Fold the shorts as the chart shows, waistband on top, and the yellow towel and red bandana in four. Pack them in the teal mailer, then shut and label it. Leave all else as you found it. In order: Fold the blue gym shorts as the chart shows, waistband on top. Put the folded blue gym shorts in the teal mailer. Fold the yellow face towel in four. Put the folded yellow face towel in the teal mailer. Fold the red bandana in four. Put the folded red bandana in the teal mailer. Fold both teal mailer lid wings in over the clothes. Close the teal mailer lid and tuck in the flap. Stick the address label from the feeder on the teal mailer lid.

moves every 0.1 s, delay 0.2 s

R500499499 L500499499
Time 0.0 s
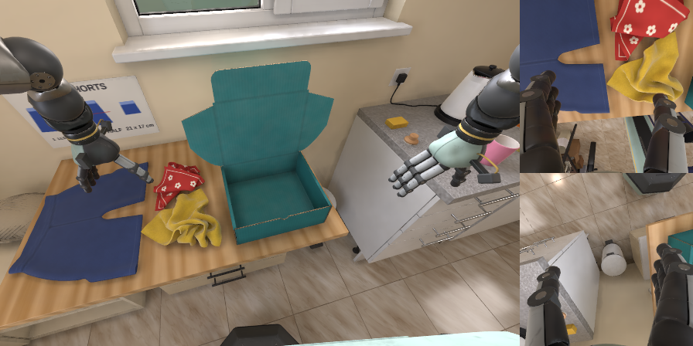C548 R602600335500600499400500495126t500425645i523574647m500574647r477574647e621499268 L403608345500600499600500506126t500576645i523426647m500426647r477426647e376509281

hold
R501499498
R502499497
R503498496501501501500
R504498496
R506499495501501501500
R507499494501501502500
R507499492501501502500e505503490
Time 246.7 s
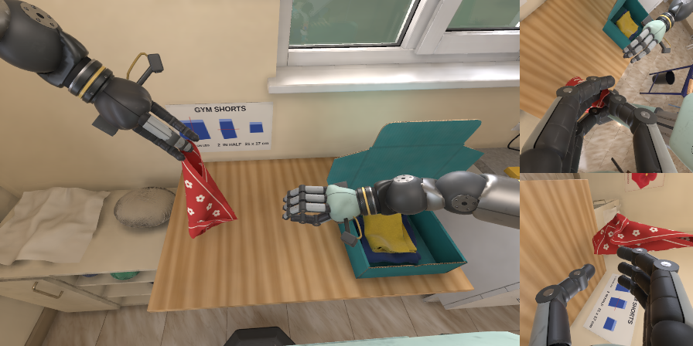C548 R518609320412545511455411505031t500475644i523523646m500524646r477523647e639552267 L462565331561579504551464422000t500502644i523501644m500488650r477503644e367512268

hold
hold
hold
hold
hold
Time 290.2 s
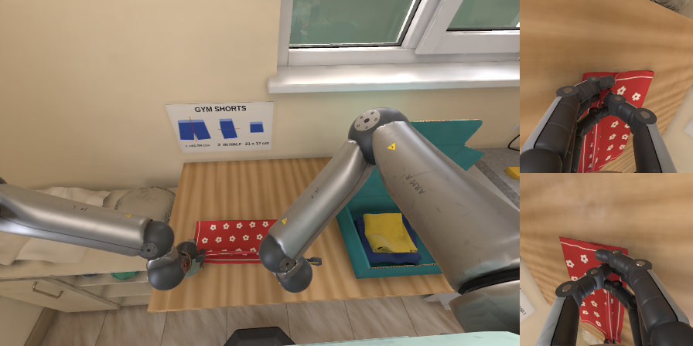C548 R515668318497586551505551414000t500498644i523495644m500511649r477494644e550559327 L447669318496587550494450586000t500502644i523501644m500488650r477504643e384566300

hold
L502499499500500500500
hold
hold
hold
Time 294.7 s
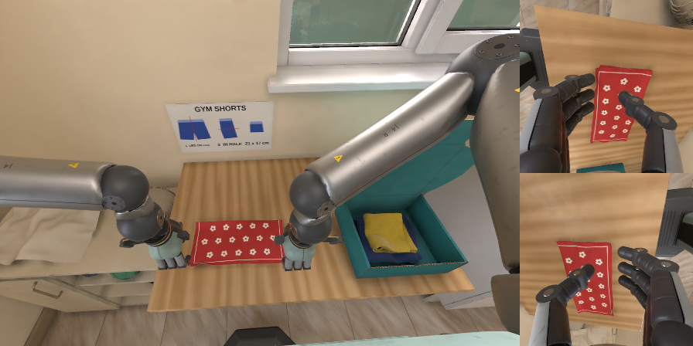C548 R521643311499598517505517402031t500474645i523524647m500524647r477524647e576529323 L442643312499599516493484598032t500526645i523476647m500476647r477476647e376545295

R533476505499531501500e531479484 L502503516495466497500e511492510
R532478505499531500500 L502505515495466497500e510491509
R529479506499531500500 L501506515495467497500e508501507
R528481506498531500500t500499500i500501500m500501500r500501500 L500508513495466497500e505508505
R527483506498531500500 L500509512495466497500e504510504
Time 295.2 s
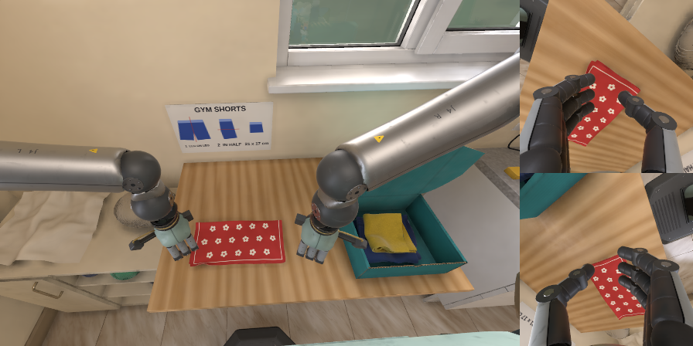C548 R535633314506599515458516411031t500474645i523524647m500524647r477524647e588521317 L442646320497600507442493581032t500526645i523476647m500476647r477476647e380543299

R526486507499531500500 L500510511496467497500e501510502
R525488507500530499500 L501512510498471497500e500511501
R525489507500527498500 L501515509499477496500e498512500
R523490508500526498500 L501519507499479496500
R522491508501526498500 L501522507500479496500
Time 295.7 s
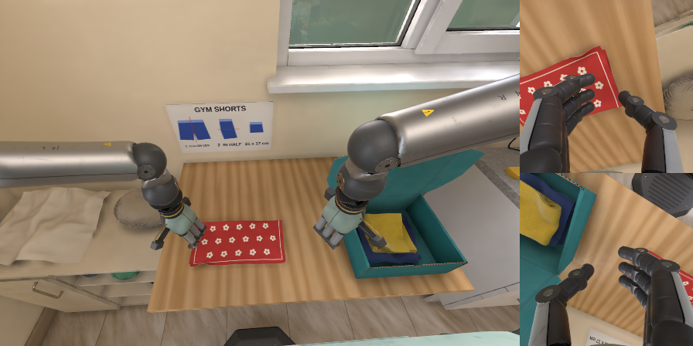C548 R550625317512599507415514449033t500474645i523525647m500524647r477525647e602517307 L443652326501600499406502535032t500526645i523476647m500476647r477476647e381548300

R521493509501526498500 L502524506500479497500
R519495509501525499500 L502524505499480497500
R512497505500516499500 L502515503500488498500
hold
hold
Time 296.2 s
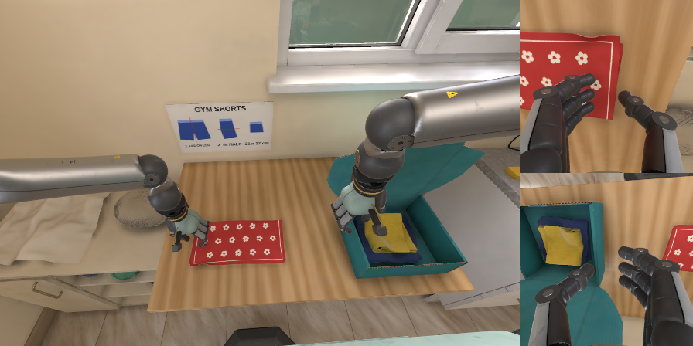C548 R561621322517599501402517493033t500474645i523525647m500525647r477525647e610517301 L444664330508600498400508497032t500526645i523476647m500476647r477476647e381557300

hold
hold
hold
R499499500
hold
hold
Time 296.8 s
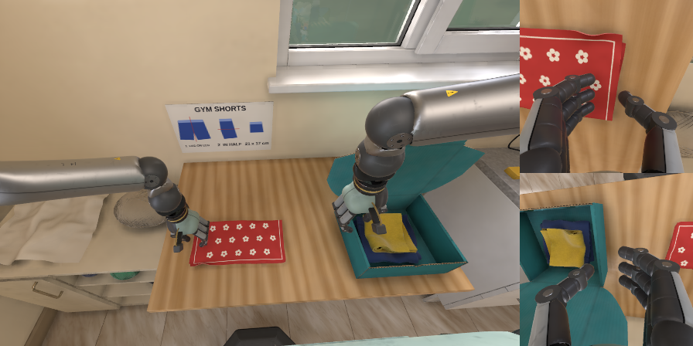C548 R561621322517598501402517495033t500474645i523525647m500525647r477525647e610518301 L444665330508600499400508496032t500526645i523476647m500476647r477476647e381558299

hold
L500506499
L500512499
R500500499 L500513498
L500511499
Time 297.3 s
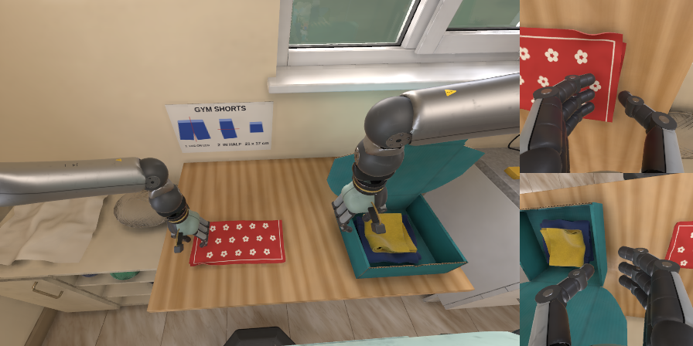C548 R561621322517598501402517494033t500474645i523525647m500525647r477525647e610517301 L444667330508600499400508496032t500526645i523476647m500476647r477476647e381558299

L500509499
L500508499
L500506499
L500504499t500498500i500502500m500502500r500502500
L501504499500500499500t500498500i500501500m500501500
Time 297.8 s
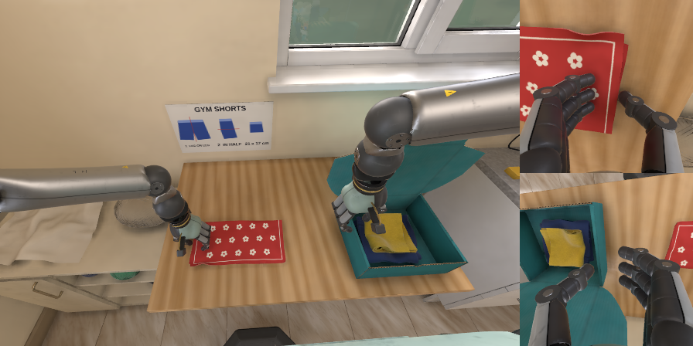C548 R561621322517598501402517494033t500474645i523525647m500525647r477525647e610518301 L444672330508600499400508496031t500525645i523476647m500476647r477476647e382562300

Lt500495499i500503499m500503499r500504499
L502503499500500498500t500491498i500504499m500504499r500505499
Lt500492498r500503499
L503503498500500498500t500492498i500504499m500504499r500503499
L502502498500500498500t500493498i500504499m500504499r500504499
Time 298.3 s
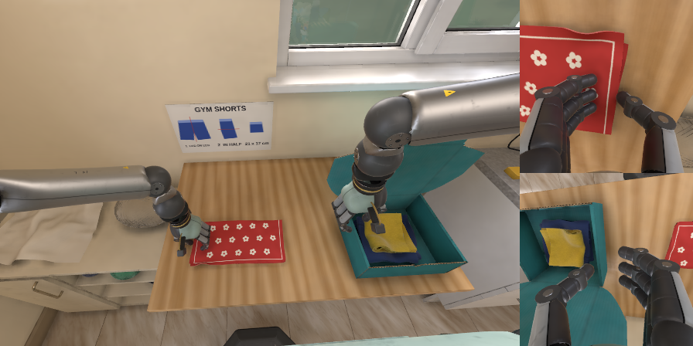C548 R561621323517598501402517494033t500474645i523525647m500525647r477525647e610518301 L444673331509600500400509496024t500521643i523479646m500480646r477480646e382563300

L502501498
L502501498500500498500t500496500i500503500m500503500
Lt500497500i500503500r500503500
Lt500497500m500503500
L501500499500500499500t500497500i500502500r500503500
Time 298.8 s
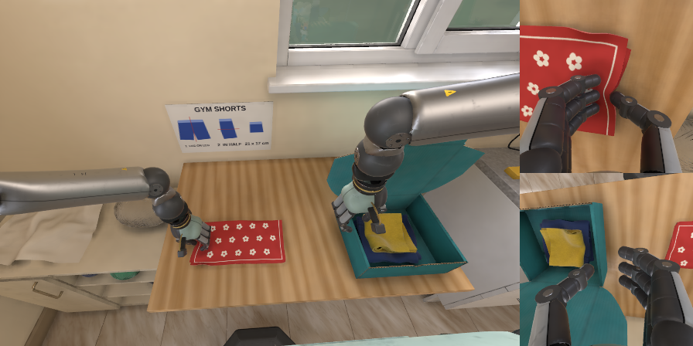C548 R561621322517598501402517494033t500474645i523525647m500525647r477525647e610518301 L445673330511599500401511496012t500514641i523484645m500484645r477484645e382563299

Lt500497500i500502500m500503500r500503500
L501500499500500499500t500497500i500502500m500503500
L501500499500500498500t500497500i500503500m500503500r500503500
Lt500496499m500503499r500504499
Lm500503499
